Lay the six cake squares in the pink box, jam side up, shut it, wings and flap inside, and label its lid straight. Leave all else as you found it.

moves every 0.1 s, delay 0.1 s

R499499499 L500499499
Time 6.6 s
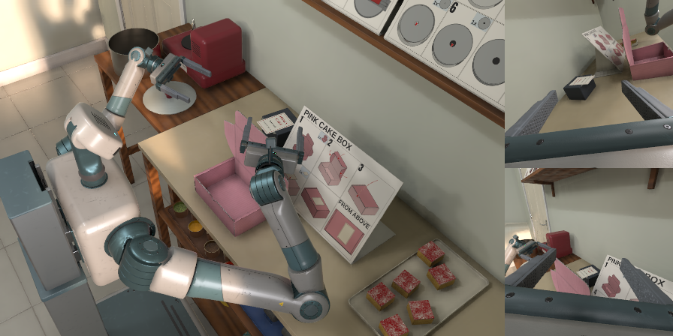C545 R518744528510514599598515488128e538809431 L456797641585514450448522417128e361844624

Le491495503
Le475486506
Le462476509
R499499498 Le456470510
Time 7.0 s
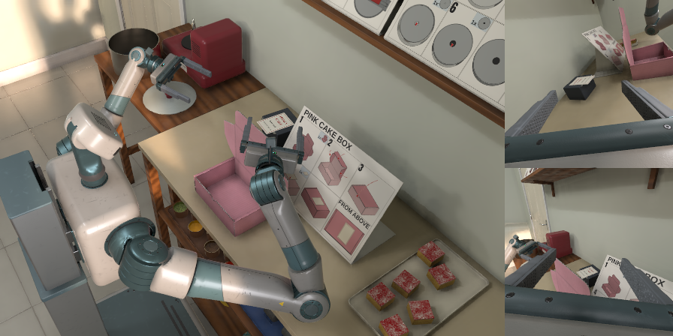C545 R518744528510514599598515488128e538809432 L457797641585514450448522417128e358842625

Le457466510
L499499499e459463510
Le462460510
Le465457510
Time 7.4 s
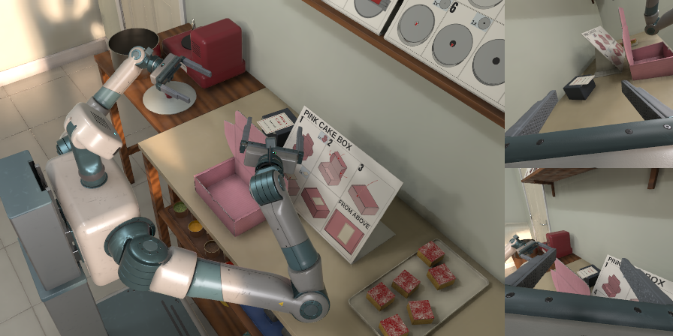C545 R518744528510514599598515488128e538809431 L456797641585514450448522418128e344832628

Le469456509
Le472455508
Le476454508
Le479454507
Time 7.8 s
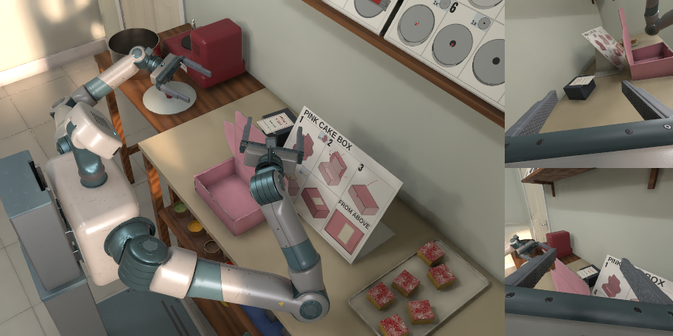C545 R518744528510514599598515488128e538809431 L456797641585514450448522418128e333818631

Le485462506
hold
hold
hold
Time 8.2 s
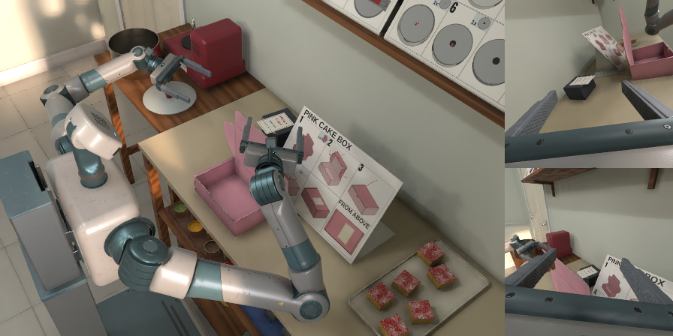C545 R518744528510514599598515488128e538809431 L456797641585514450448522417128e327805633

hold
hold
B497497501
B489491502
B478482504
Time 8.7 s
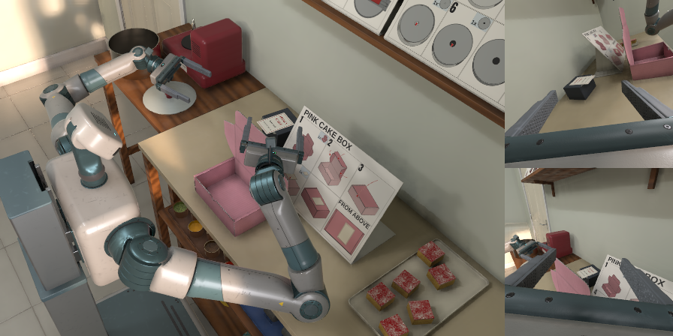C545 R518744528510514599598515488128e538809431 L456797641585514450448522417128e326805633

B467474506
B459467508
B454463509
B452461509
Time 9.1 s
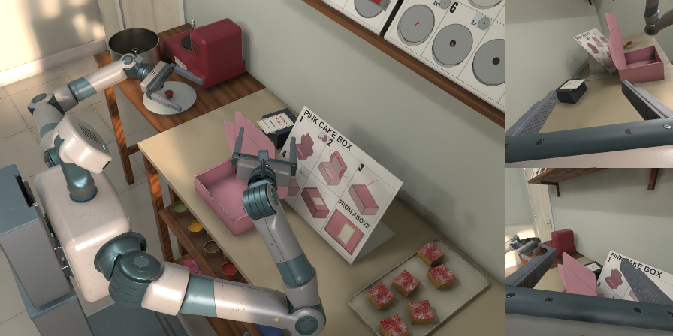C545 R512744514508514599598515490128e534809418 L448797627586514451449522417128e318805616

B453462509
B457464509
B463470508
B472477505
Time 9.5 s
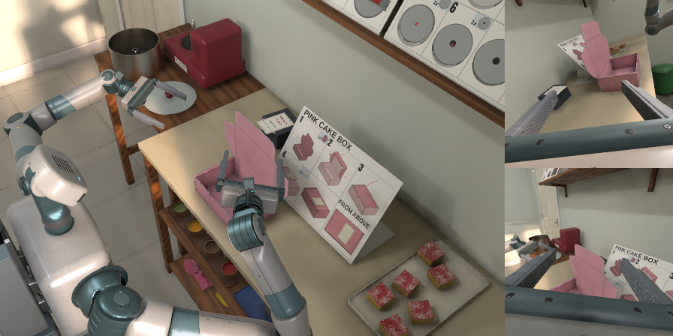C545 R502744493505514599599515493128e527809398 L435797604588514454452522415128e306805590

B482486503
L500501501
hold
hold
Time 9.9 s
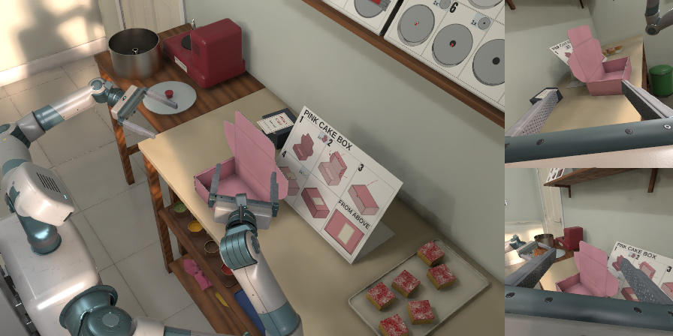C545 R499744483504514599599515494128e524810389 L430797594588515455453522415128e301805579

hold
hold
hold
hold
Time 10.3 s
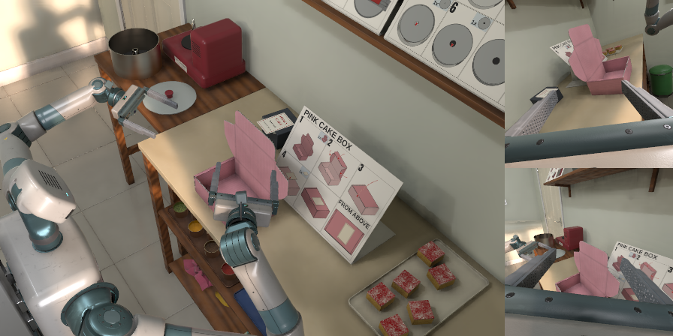C545 R499744485504514599599515494128e524809390 L430797595588514455453522415128e301805579

hold
hold
hold
R515510502494503501496
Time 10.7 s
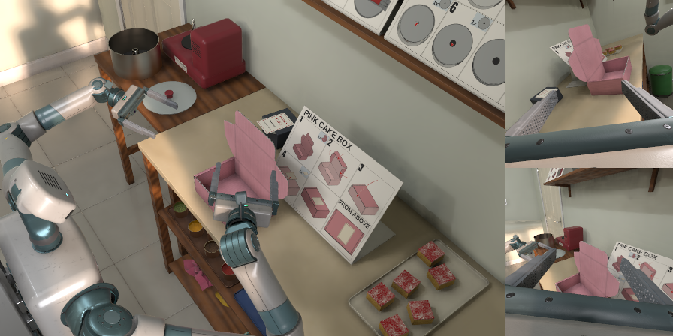C545 R499744485504514599599515494128e524809390 L431797595588514455453522415128e301805579

R532522506488506503491
R549533509482509504500
R558540508480511505494
R562543505479512505500
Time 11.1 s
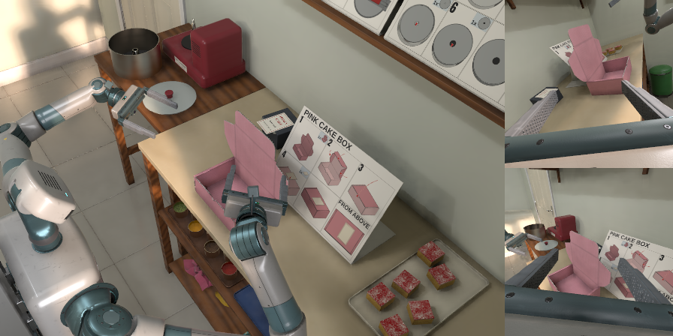C545 R512753487511530595597517483113e525806387 L431797595588514455453522415128e301805579

R564545501478512505495
R565545496479513506500
R565545491480514506494
R564545487481514506500
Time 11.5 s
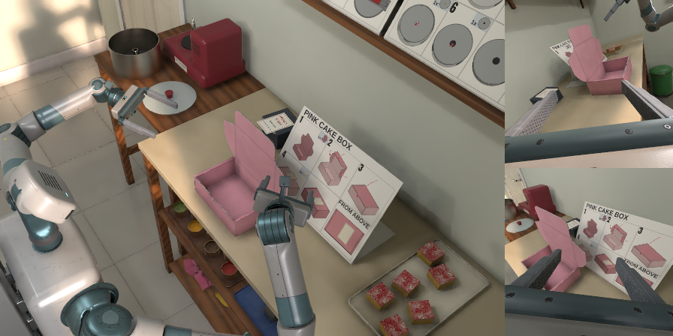C545 R530766488519550585593518469102e525804385 L431797595588514455453522415128e301805579

R564545483482515506494
R564544479484515505500e500498495
R563544476485515505494
R562543473486515505500
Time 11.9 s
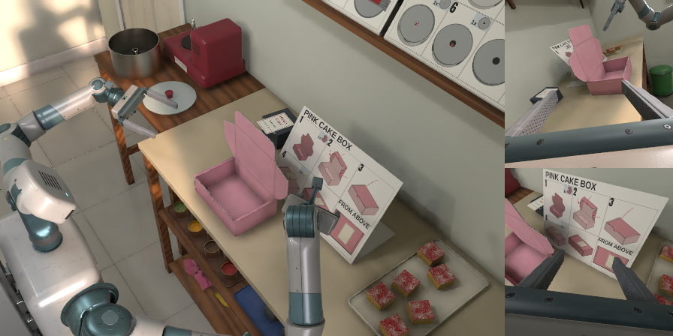C545 R551781483527566570586516451090e526802383 L431797595588514455453522415128e301805579

R561542471487515505494
R561541469488515504500
R561540467489515503492
R561538467490516502500
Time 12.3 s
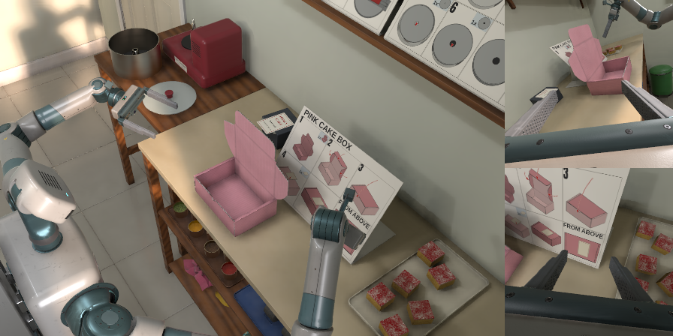C545 R573797473533578553575512435076e526801380 L431797595588514455453522415128e301805579

R561537467492516501491
R562536469493516500500
R563535471495515498496
R566533476497515495500
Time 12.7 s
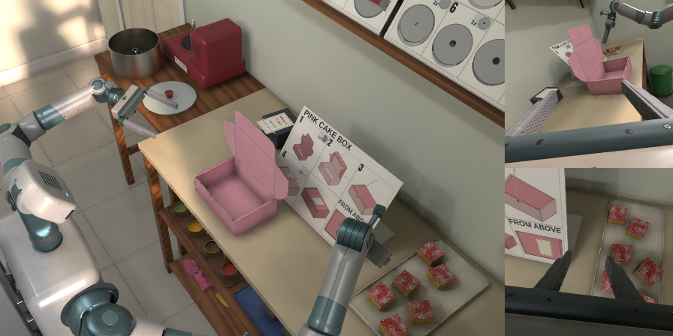C545 R590808465539583541564508423063e526801379 L431797594588514455453522415128e301805579

R568531482498513492500
R570525496501511488500
R569519512504509484500
R561510531508505482500e498513534
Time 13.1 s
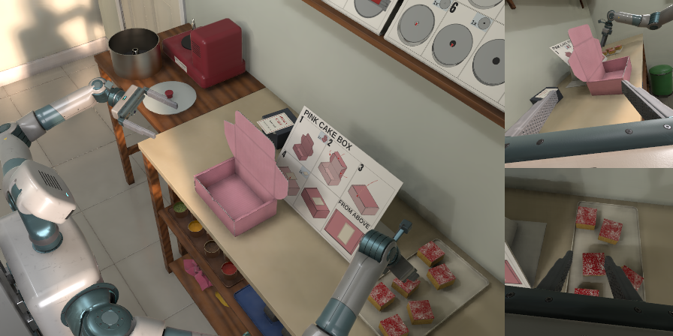C545 R615818461552579533552501415063e526802384 L431797594588514455453522415128e301805579

R549503544510501481500
R535497546509499482500
R523494541508498485500
R512494527
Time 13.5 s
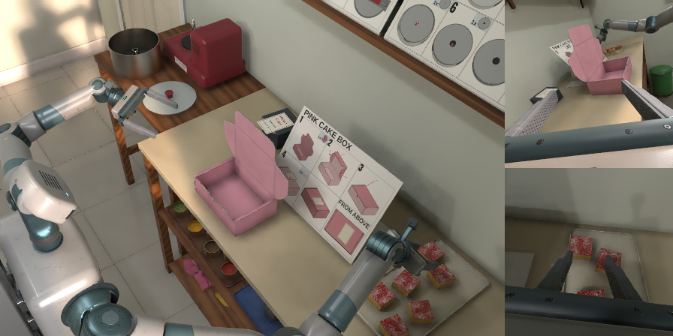C545 R628820473564566539552500414063e525805392 L431797595588514455453522415128e301805579

hold
R502497505502499497500
hold
hold
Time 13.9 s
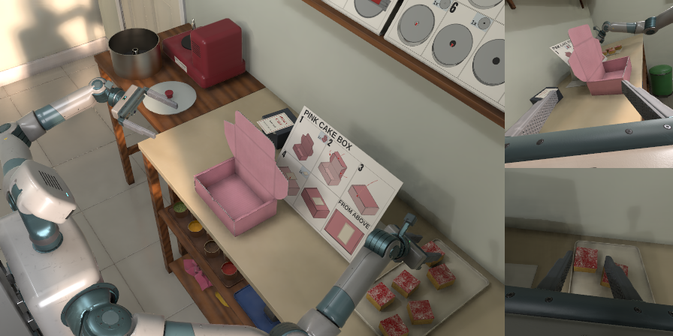C545 R630819478568560542553500415063e525806396 L431797594588514455453522415128e301805579

hold
R505508504500503500508
R511518508500506500511
R515526512500507500500
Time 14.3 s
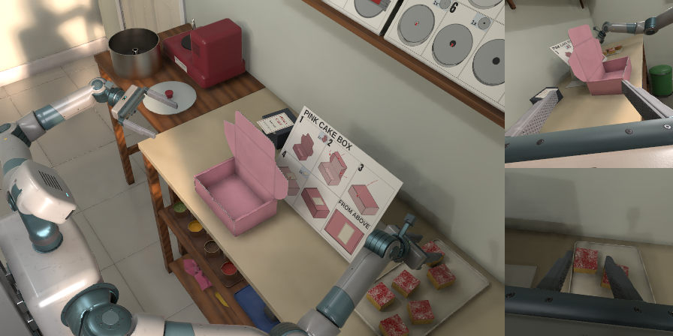C545 R631820479568560541552500415074e525806396 L431797594588514455453522415128e301805579

R516527512500506500500
R515525510
R514521507
R509514505
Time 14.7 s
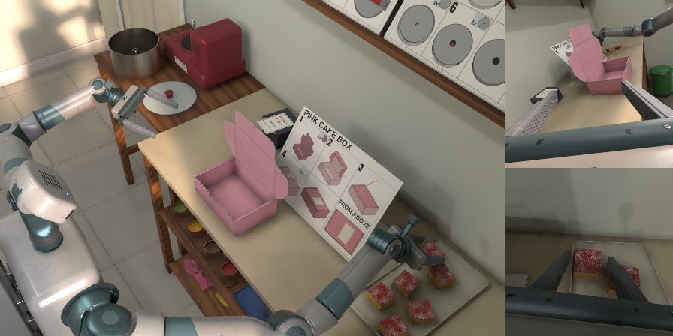C545 R636829483571560537547500412074e524807405 L431797595588514455453522415128e301805579

hold
hold
hold
hold
R499500498501500500474
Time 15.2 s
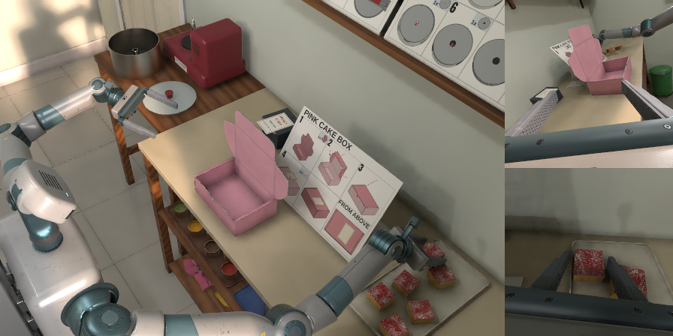C545 R638831484571560537546500411074e523806409 L431797595588514455453522415128e301805579

hold
hold
hold
R500499499
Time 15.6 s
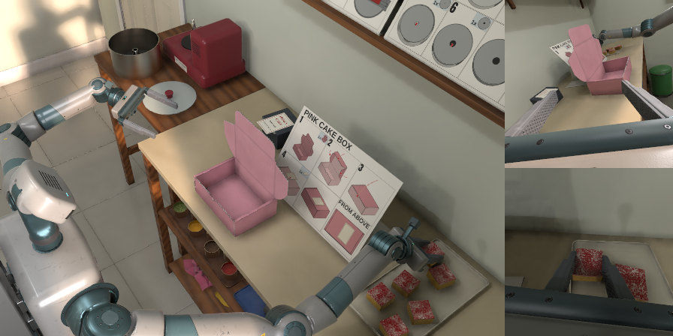C545 R638832484571560537546500411049e523806408 L431797595588514455453522415128e301805579

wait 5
R499499498
R499498498
hold
hold
R498483498
R495468497
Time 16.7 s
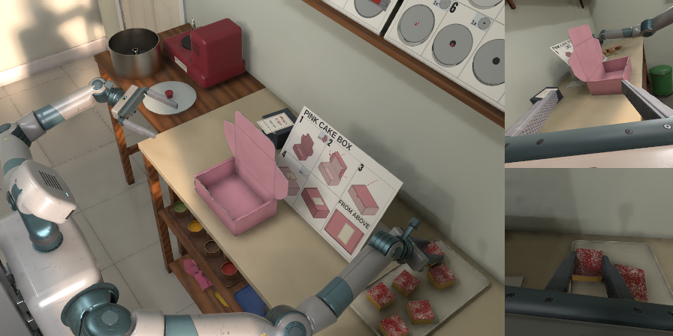C545 R638831484571560537546500411049e523806408 L431797595588514455453522415128e301805579

R483456492
R468456486
R454461481500499500500
R444467478
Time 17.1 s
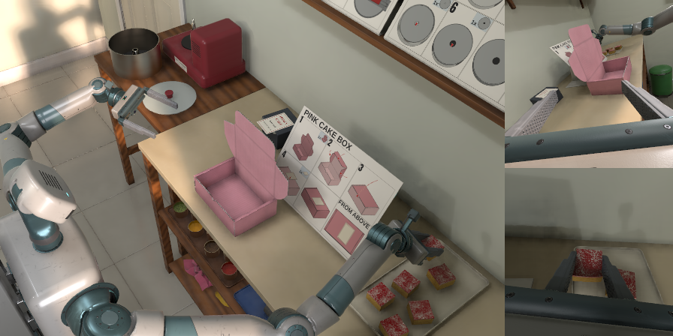C545 R634820482571560537546500411049e525804403 L431797595588514455453522415128e301805579

R437473478
R433477480
R431480483499498501500e495513467
R430483487
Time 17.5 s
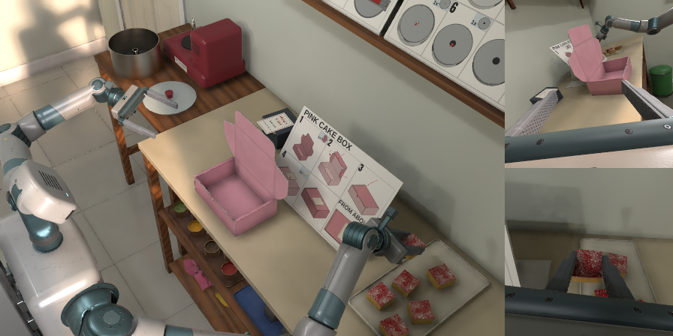C545 R612810475571559538547500412049e524810385 L431797594588514455453522415128e301805579

R429486492500498501500
R428489498
R428492504500498501500
R429494510
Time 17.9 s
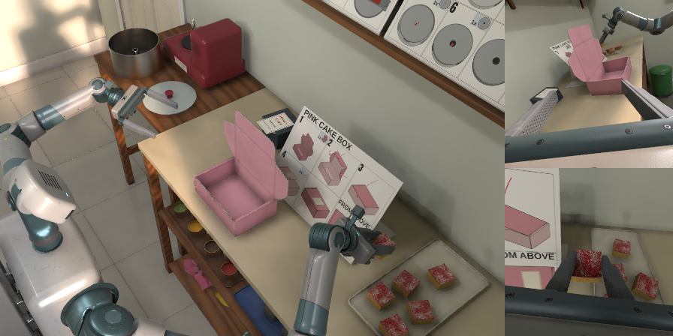C545 R593805473570559539549500413049e523813380 L431797594588514455453522415128e301805579

R429496515
R430497520500498501500e504492513
R431498524e508479513
R432499526500498500500e511467513
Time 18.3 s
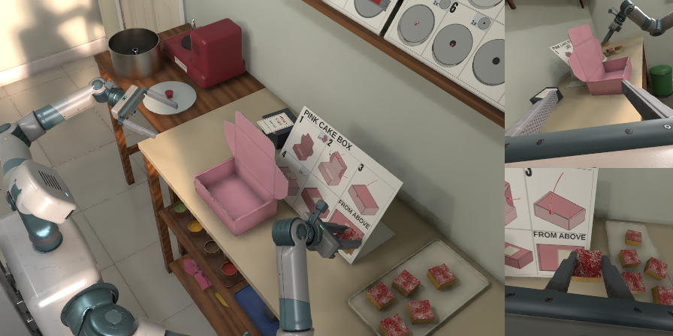C545 R570804478570560540550500413049e522814382 L431797594588514455453522415128e301805579

R433501528e511462521
R433502531500498501500e511458527
R435503533e509454536
R437502535499498501500e507452543
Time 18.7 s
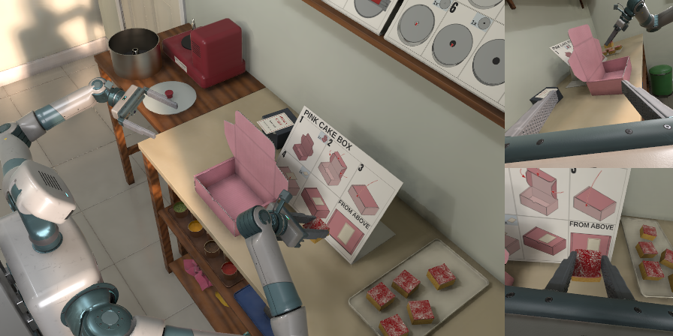C545 R548804487569559541551500414049e526803388 L431797594588514455453522415128e301805579

R438502538499498501500e504449549
R440502541500498501500e499447555
R443503544500498501500e495447559
R446503547500498501500e488444562
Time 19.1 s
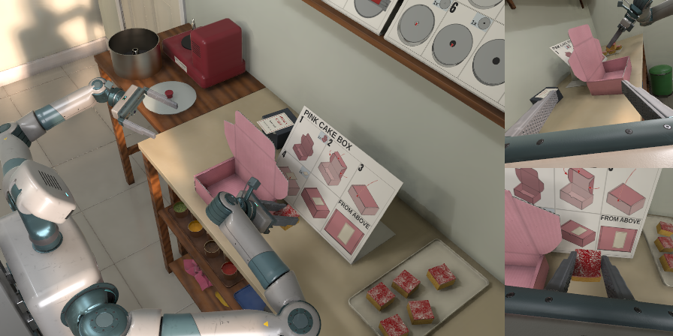C545 R528805500568560542553500415049e527787403 L431797595588514455453522415128e301805579

R450503550e482443564
R452503552500498500500e476442564
R455502555500498500500e470445564
R457503556e467463564
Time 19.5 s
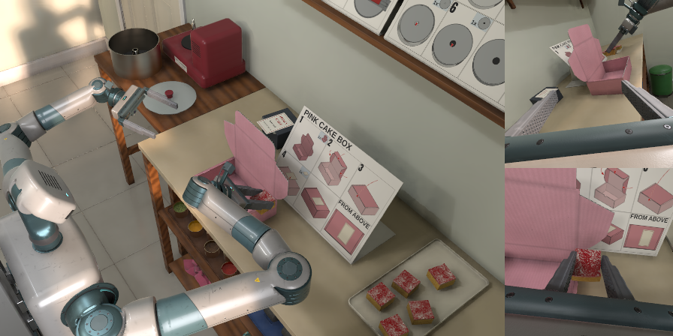C545 R511806516567560543554500416049e523769424 L431797595588514455453522415128e301805579

R459503558500498501500e466482562
R461503559e465495560
R464502558
R467502556501498500500
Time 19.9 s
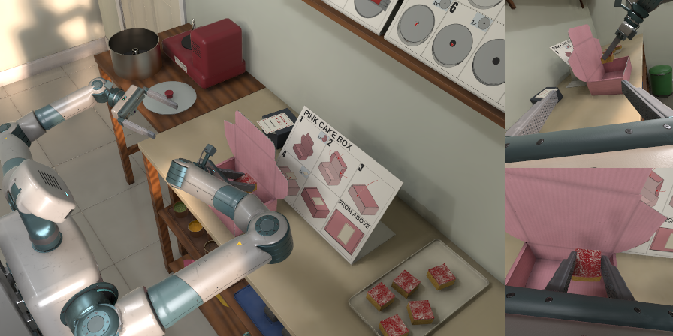C545 R498808535567560544555499417049e512759444 L431797595588514455453522415128e301805579

R472502548
R478501538501498500500
R487500523
hold
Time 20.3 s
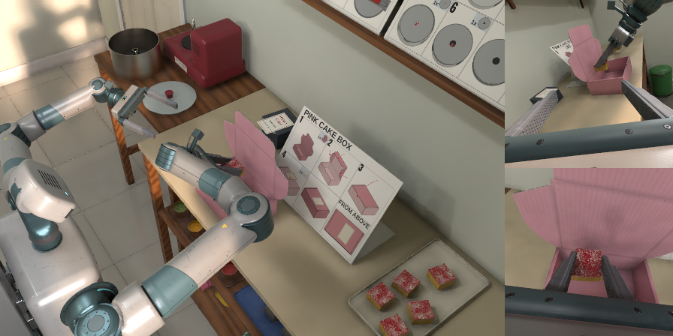C545 R489809552566560545556500417049e501760459 L431797595588514455453522415128e301805579

hold
hold
hold
hold
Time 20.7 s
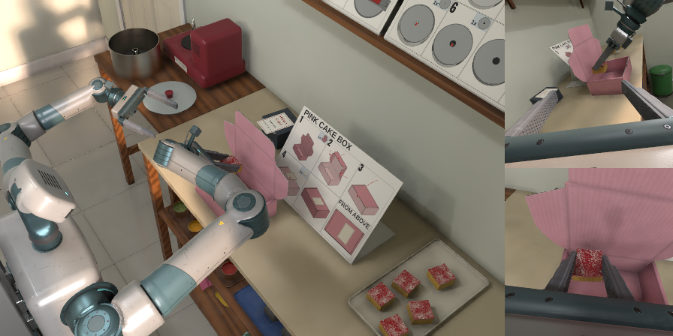C545 R487809555566560546557500418049e500761461 L431797594588514455453522415128e301805579

R503511503
R506523507
R508534509
R508537509
R505537506500499500500
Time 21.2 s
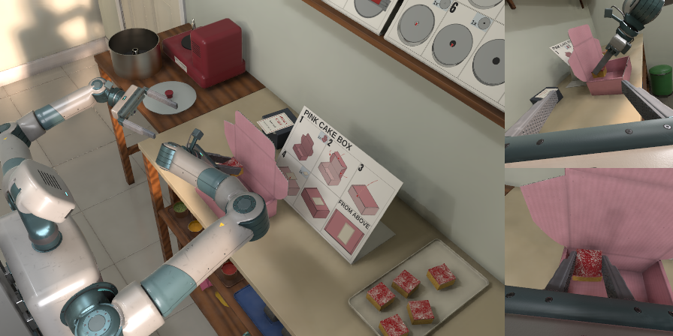C545 R489815557566560546557500418049e500765462 L431797594588514455453522415128e301805579

R503535503e498521505
R501531501e498519504
R501526500e499515502
R500518499
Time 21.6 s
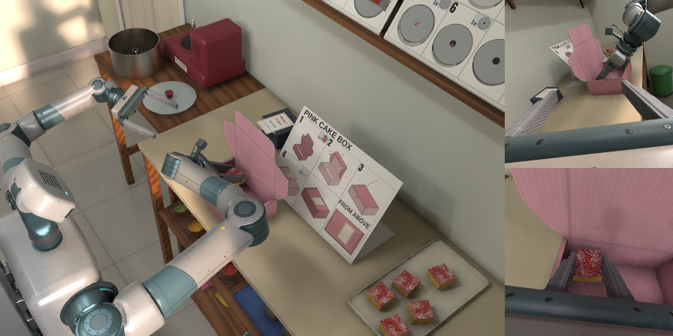C545 R490827559565560546558500418049e500772463 L431797595588514455453522415128e301804579

R500509499500500500508
hold
hold
hold
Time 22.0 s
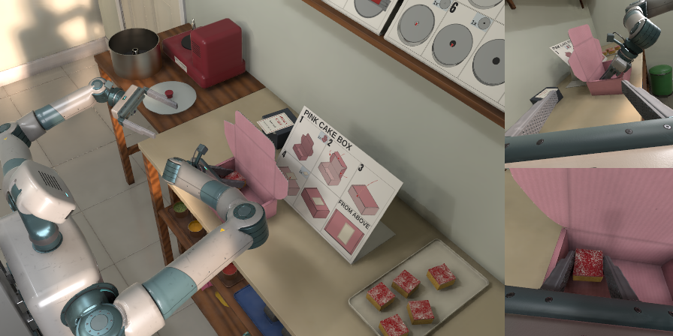C545 R490831559565560546558500418057e499775464 L430797594588514455453522415128e301805579

hold
hold
R501482499
R500465498
R497447495
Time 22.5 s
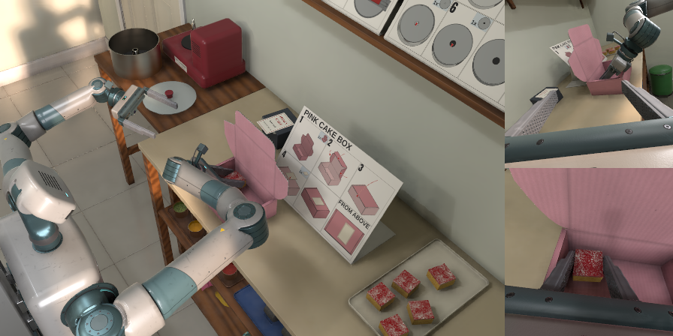C545 R490829559565560546558500418057e499774464 L431797595588514455453522415128e301805579

R494441489
R501445474
R512456459500501500503e519470471
R526470446500502500500
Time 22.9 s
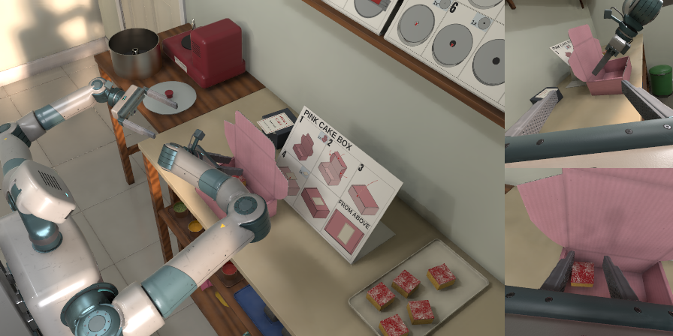C545 R490812555565560546558500418057e501764461 L430797595588514455453522415128e301805579

R534481440
R539489437499502500500
R541494437499502500504
R543498437e532498436
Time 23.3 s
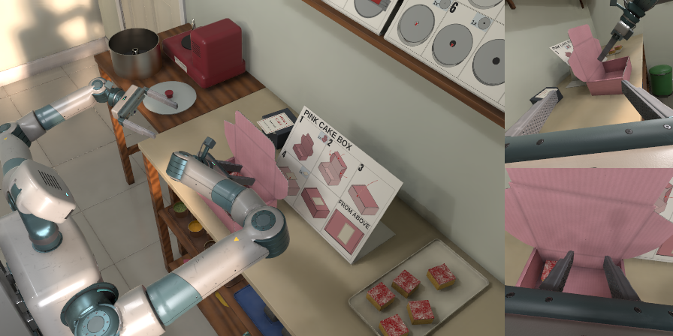C545 R500805536566560545557500418064e511758445 L431797594588514455453522415128e301805579

R544500438499502500500e529499434
R545501439e525500432
R547501440499502500503e522504430
R549501442499502500500e518506429
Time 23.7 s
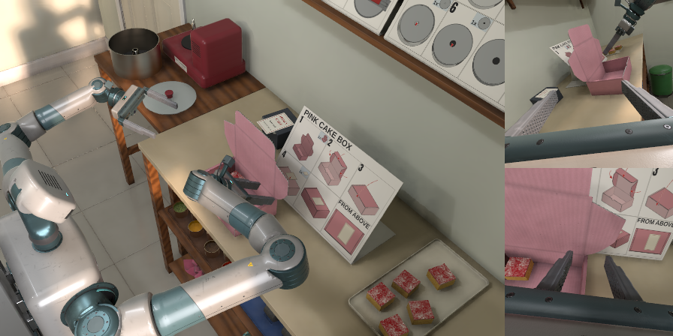C545 R516806514567560543555499417067e523758418 L431797594588514455453522415128e301805579

R551502444499502500500e515509427
R553503448499502500500e510508430
R556504450500503500503e506509432
R559504454500503500500
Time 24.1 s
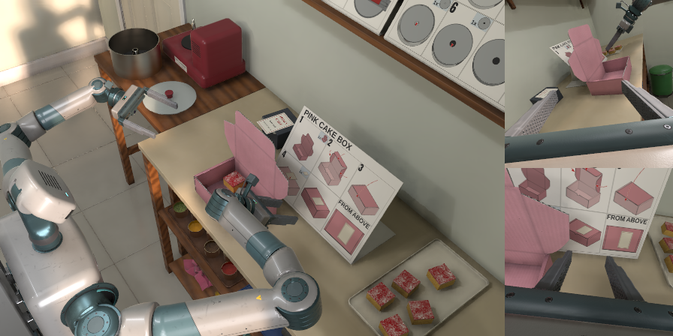C545 R531807499568561542554498416070e526760400 L431797594588514455453522415128e301805579

R561503457500503500500
R563504459500503500500
R564504462500503500504e496511451
R566505464501503500500e495511456
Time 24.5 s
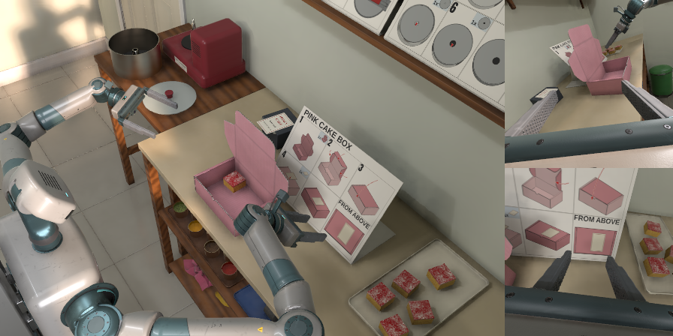C545 R551808486569561539551498414074e527764379 L431797594588514455453522415128e301805579

R567505466501503499500e494508462
R567506467501504499500
R568506469501504499500
R569505472501504500500
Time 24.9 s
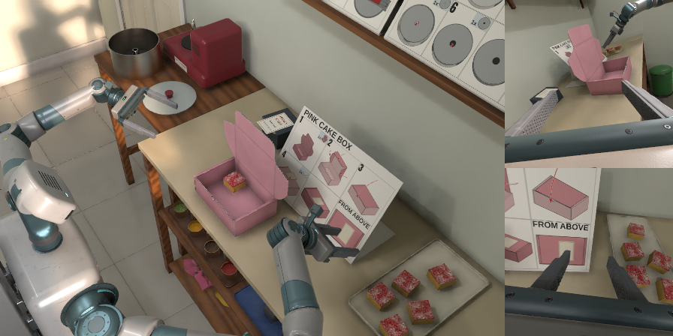C545 R573810475570561537548499412074e525767366 L431797594588514455453522415128e301805579

R569506474501503500500
R570507476501504499500e500505498
R570509478
R571509481501504499500
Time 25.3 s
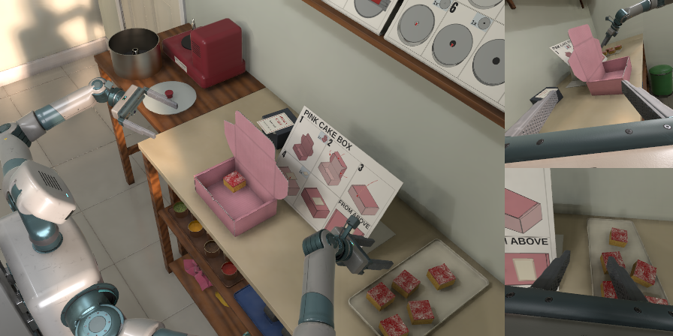C545 R595813467571561535544499410074e524770362 L431797594588514455453522415128e301805579

R570510483500504499500
R568510486501504500500
R565510487501504499500
R555508490501503499500
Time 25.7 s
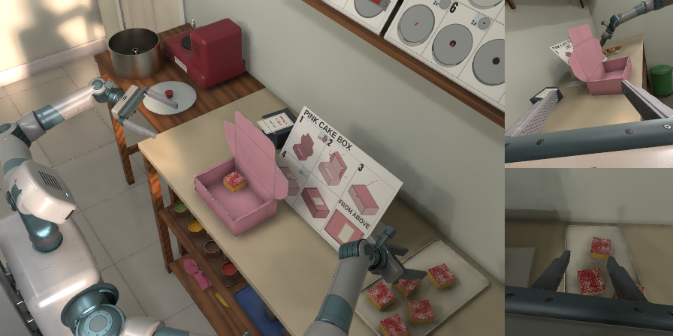C545 R618816462573561532540500409074e525772366 L431797594588514455453522415128e301805579

R543506492
R526503495
hold
hold
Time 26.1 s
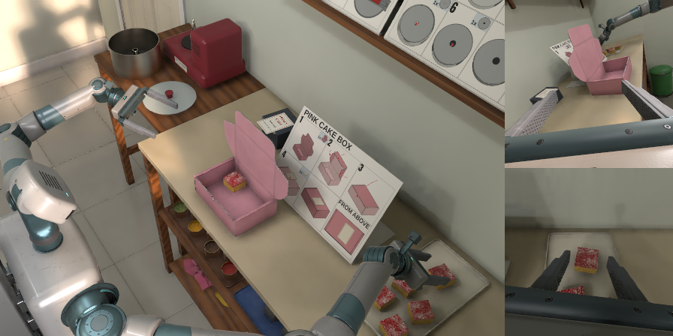C545 R632818459574560531539500408074e527774373 L431797594588514455453522415128e301805579

hold
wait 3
R499499500
hold
R499500500
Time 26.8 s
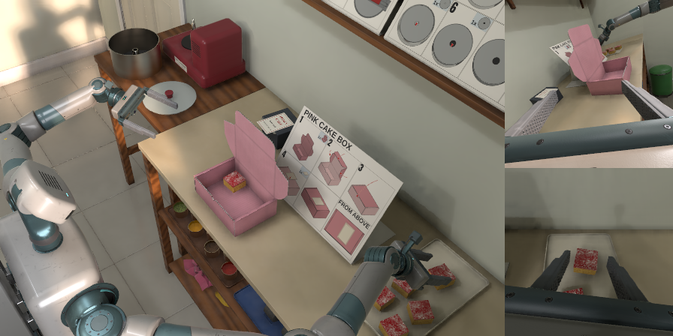C545 R632818459574560531538500408074e527774374 L431797594588514455453522415128e301805579

hold
hold
hold
R506508503500501500500
R512518506500502500500e503508522
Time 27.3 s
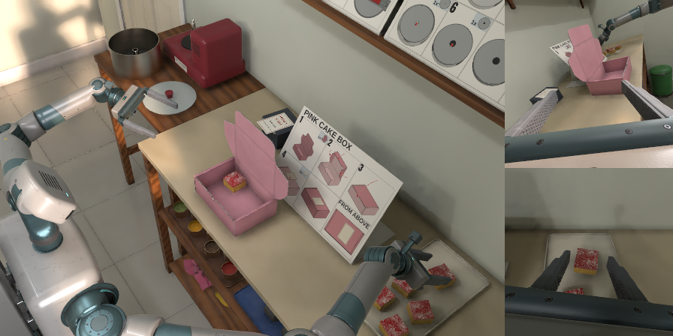C545 R633819460574560531538500408074e527774374 L431797594588514455453522415128e301805579

R516526508e504512528
R517528508e504513529
R516525507500501500500
R514522505
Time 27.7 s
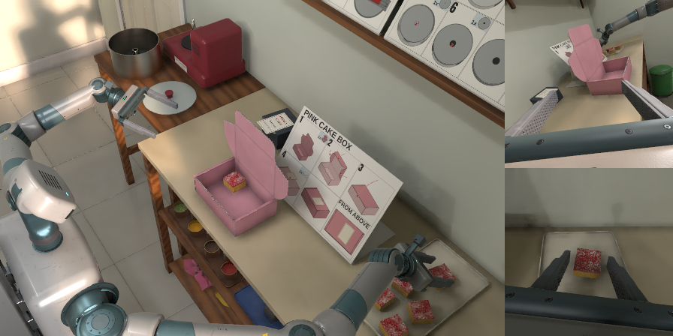C545 R638827462574560529537500407074e528777380 L431797595588514455453522415128e301805579

R509513503
R505507501
hold
hold
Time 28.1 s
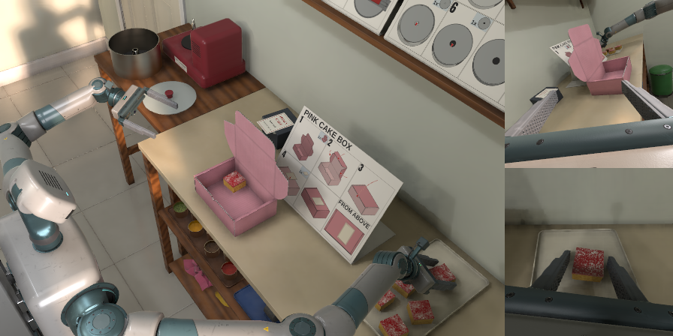C545 R641832464574560529536500407074e528780386 L431797594588514455453522415128e301805579

hold
R499499499500500500475
hold
hold
hold
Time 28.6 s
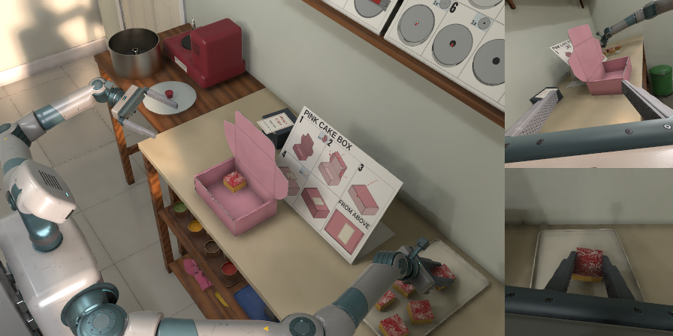C545 R641832464574560529536500407049e528780387 L431797594588514455453522415128e301805579

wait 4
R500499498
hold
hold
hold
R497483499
